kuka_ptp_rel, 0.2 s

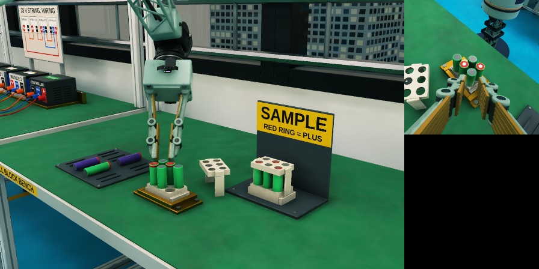R joints 58 71 52 -7 101 -10, 426 -711 890, -47 52 -71, 73 68 1, 26. Torso joints 153. Camera -346 -86 1231, 69 -67 -29, -70 -71 -2

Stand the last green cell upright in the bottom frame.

PTP_REL {A1 0.20, A2 1.21, A3 -3.93, A4 3.81, A5 1.87, A6 4.76}
GRIP(36.0)
